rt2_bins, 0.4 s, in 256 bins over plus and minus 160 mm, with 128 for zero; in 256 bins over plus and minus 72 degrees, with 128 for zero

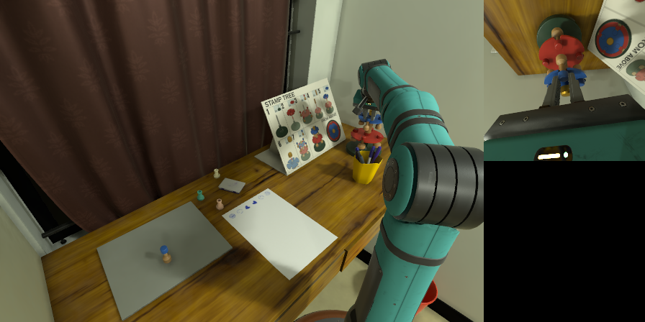R 305 -670 185, 1 -53 -85, 100 3 0, 17. Camera 119 359 617, 52 -64 -56, -79 -61 -4

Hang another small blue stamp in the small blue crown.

0 128 122 125 128 128 128 255
